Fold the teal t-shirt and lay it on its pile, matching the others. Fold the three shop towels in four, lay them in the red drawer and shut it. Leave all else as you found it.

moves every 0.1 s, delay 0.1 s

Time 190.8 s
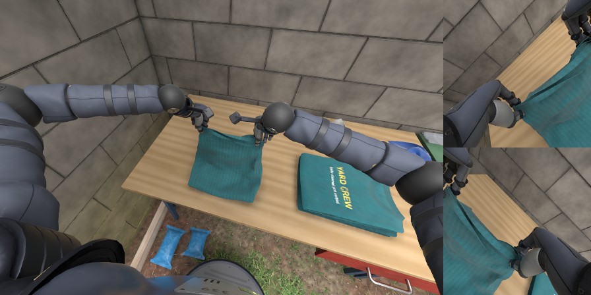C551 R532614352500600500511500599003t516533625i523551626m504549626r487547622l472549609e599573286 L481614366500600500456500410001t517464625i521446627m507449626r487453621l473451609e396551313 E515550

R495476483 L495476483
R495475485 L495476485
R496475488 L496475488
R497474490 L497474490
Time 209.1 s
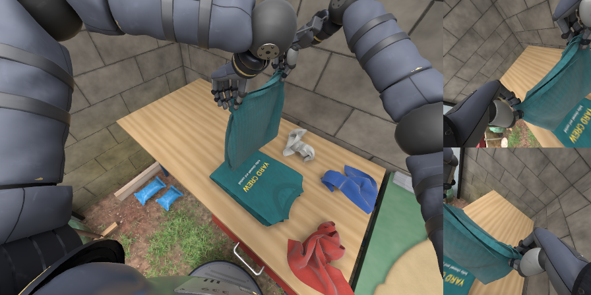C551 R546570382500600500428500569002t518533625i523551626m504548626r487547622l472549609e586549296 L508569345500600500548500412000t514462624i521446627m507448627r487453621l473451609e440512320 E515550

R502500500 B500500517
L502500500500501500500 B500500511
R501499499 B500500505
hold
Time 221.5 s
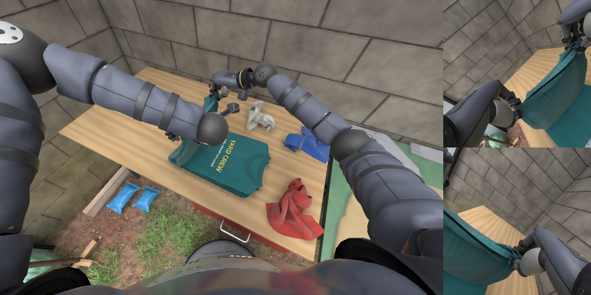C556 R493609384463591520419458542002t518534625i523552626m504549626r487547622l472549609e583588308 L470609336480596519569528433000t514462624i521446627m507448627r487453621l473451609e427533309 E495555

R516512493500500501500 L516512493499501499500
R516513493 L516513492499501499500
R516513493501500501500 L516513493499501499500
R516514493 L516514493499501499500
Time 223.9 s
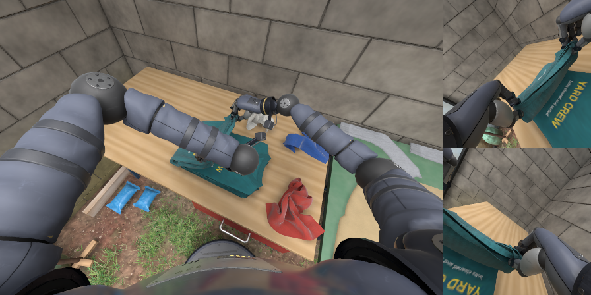C556 R513628376460589521421454541002t518534625i523552626m504549626r487547622l472549609e598597294 L490628328484597516567523429000t514462624i521446627m507448627r487453621l473451609e443553313 E495555

R508511497 L508510496500501499500e503521498
R511514496 L510513496e502523498
R512514495 L511515495499501499500e503525497
R512513496500500501500 L512514496e506527495
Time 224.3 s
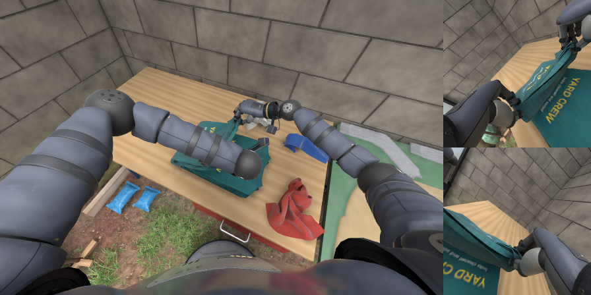C556 R517633375460589521421454541002t518534625i523552626m504549626r487547622l472549609e599599291 L494632327485598516566522429000t514462624i521446627m507448627r487453621l473451609e444561312 E495555

R512513496 L512513495e506527494
R512514495 L512514495500501499500e506524494
R512513495 L512513495e507521494
R512513495 L512513495499501499500e508518494
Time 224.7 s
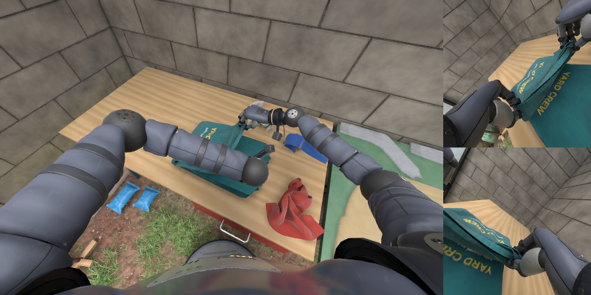C556 R522639373459589521421454541002t518534625i523552626m504549626r487547622l472549609e601601287 L499639325486598515566521428000t514462624i521446627m507448627r487453621l473451609e447573310 E495555

R513513495 L512513495e509515494
R513513495501500501500 L513512495500501499500e510515494
R513512495 L513512494500501499500e509516493
R513512495 L513512494499501499500e508516492
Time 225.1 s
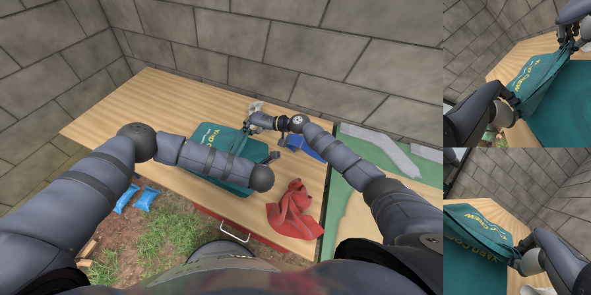C556 R528645371458588522422453541002t518534625i523552626m504549626r487547622l472549609e602603283 L505644323487598515565519427000t514462624i521446627m507448627r487453621l473451609e451580307 E495555

R513512494500500501500 L513512494499502499500e508516492
R513512494 L513512494499502499500e508517491
R514511494501500501500 L513511494e508517490
R514511495 L513510494499501499500e509517489
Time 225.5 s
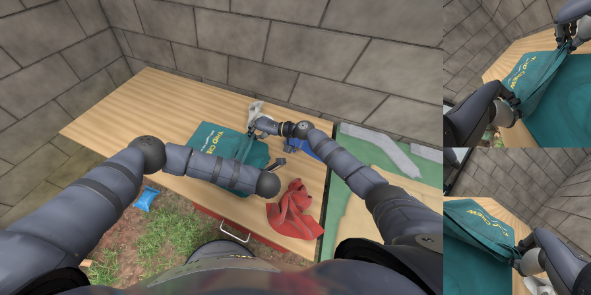C556 R533650368457587522422452540002t518534625i523552626m504549626r487547622l472549609e603606279 L511650320489598513564517425000t514462624i521446627m507448627r487453621l473451609e455587303 E495555

R513510495500500501500 L512510495e507516490
R511508495 L511508495499501499500e507514490
R509506496 L508506496e505511492
R506504498501500500500 L505504497500501499500e503507495
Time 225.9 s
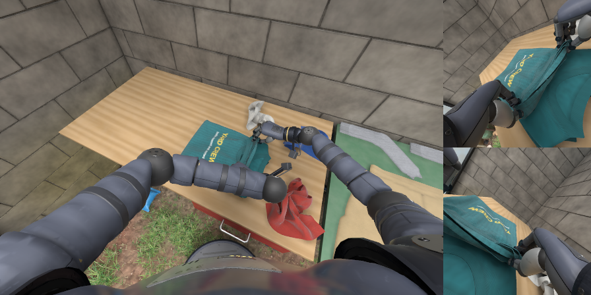C556 R539654366456587523423450540002t518534625i523552626m504549626r487547622l472549609e604607276 L516654318490599512563516424000t514462624i521446627m507448627r487453621l473451609e458594298 E495555

R503502499 L503502499e501504497
hold
hold
hold
hold
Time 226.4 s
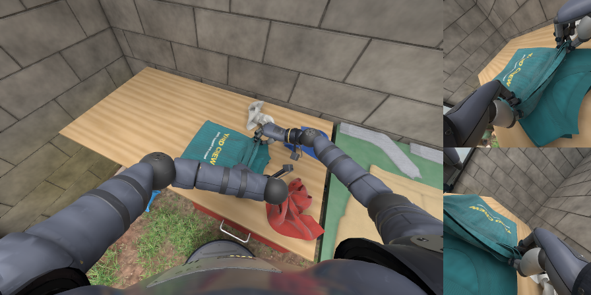C556 R540655366456587523423450540002t518534625i523552626m504549626r487547622l472549609e604608275 L517655318490599512563516424000t514462624i521446627m507448627r487453621l473451609e459596297 E495555

L500500499
hold
R500500500
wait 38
R501501500498500498500 L501501499
R502501499497500495500 L502502499e501505497
R503502499496500492500 L504503498499500499500e501508495
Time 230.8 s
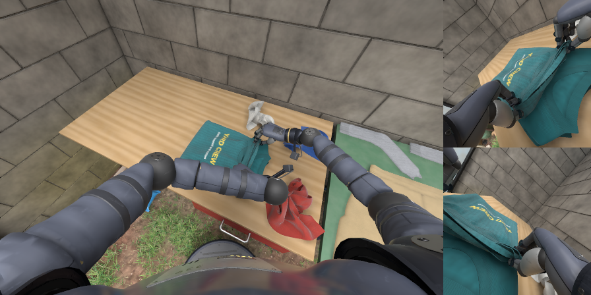C556 R540655366458588522422452541002t518534625i523552626m504549626r487547622l472549609e604607275 L517655318490599512563516424000t514462624i521446627m507448627r487453621l473451609e459597297 E495555

R503503498495500490500 L505504497498500499500e501508494
R504503499494500489500 L506505497498500499500e502507493
R504504499494500488500 L506505498499500498500e502507493
R505504499495500489500 L505504498499500498500e501508494
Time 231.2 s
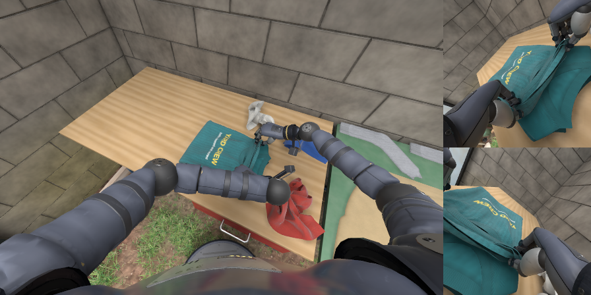C556 R542657365471595515416468544002t518533625i523552626m504549626r487547622l472549609e607602279 L519657317492599510563513424000t514462624i521446627m507448627r487453621l473451609e460600294 E495555

R504504499495500491500 L504504498499500499500e501508494
R504504499496500493500 L503503498e501507494
R504503499498500495500 L503503498499501499500e500506495
Le500504497
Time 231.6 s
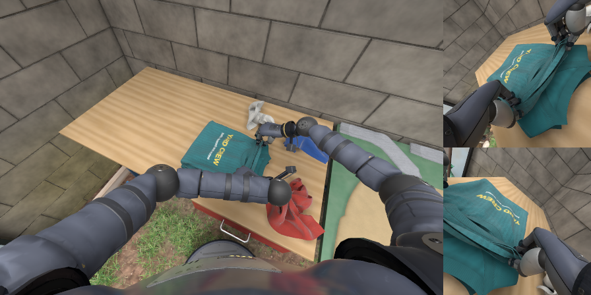C556 R544658365483598509413481546002t518533625i523552626m504548626r487547622l472549609e608598283 L521658316493599509563511424000t515462624i521446627m507448627r487453621l473451609e461603292 E495555

R502503499 L501502499499500500500
R502503499499500499500
hold
hold
